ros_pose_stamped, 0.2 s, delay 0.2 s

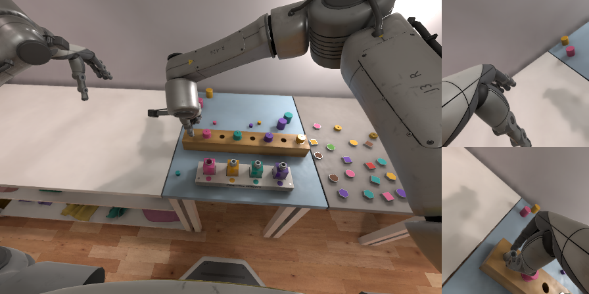R 585 154 82, 0 0 -100, 99 10 0, 5, tips 16 34 135, 17 64 136, 7 47 80, -11 44 71. L 608 441 234, 0 0 -100, -100 0 0, 104, tips 9 10 133, 25 -112 135, 6 -113 135, -11 -113 131. Base. Camera 132 9 538, 64 5 -77, 7 -100 0
right_pose: {position: {x: 0.5855, y: 0.1536, z: 0.0821}, orientation: {x: 0.670, y: 0.742, z: -0.002, w: 0.001}}
right_gripper: {position: 0.0054}
right_thumb: {thumb_x: 0.0158, thumb_y: 0.0338, thumb_z: 0.1346}
right_index: {index_x: 0.0171, index_y: 0.0639, index_z: 0.1364}
right_middle: {middle_x: 0.0066, middle_y: 0.0470, middle_z: 0.0799}
right_ring: {ring_x: -0.0107, ring_y: 0.0439, ring_z: 0.0711}
left_pose: {position: {x: 0.6083, y: 0.4407, z: 0.2344}, orientation: {x: 0.707, y: -0.707, z: 0.000, w: 0.001}}
left_gripper: {position: 0.1037}
left_thumb: {thumb_x: 0.0088, thumb_y: 0.0099, thumb_z: 0.1331}
left_index: {index_x: 0.0249, index_y: -0.1125, index_z: 0.1348}
left_middle: {middle_x: 0.0065, middle_y: -0.1126, middle_z: 0.1353}
left_ring: {ring_x: -0.0114, ring_y: -0.1132, ring_z: 0.1313}
base: {forward: 0.0000, left: 0.0000, turn_left: 0.000}

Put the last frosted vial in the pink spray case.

right_pose: {position: {x: 0.5842, y: 0.1528, z: 0.1227}, orientation: {x: 0.670, y: 0.742, z: -0.002, w: 0.001}}
right_gripper: {position: 0.0000}
right_thumb: {thumb_x: 0.0169, thumb_y: 0.0463, thumb_z: 0.1309}
right_index: {index_x: 0.0193, index_y: 0.0519, index_z: 0.1323}
right_middle: {middle_x: 0.0066, middle_y: 0.0470, middle_z: 0.0759}
right_ring: {ring_x: -0.0106, ring_y: 0.0439, ring_z: 0.0664}
left_pose: {position: {x: 0.6083, y: 0.4407, z: 0.2343}, orientation: {x: 0.707, y: -0.707, z: 0.000, w: 0.001}}
base: {forward: -0.0001, left: -0.0001, turn_left: 0.000}
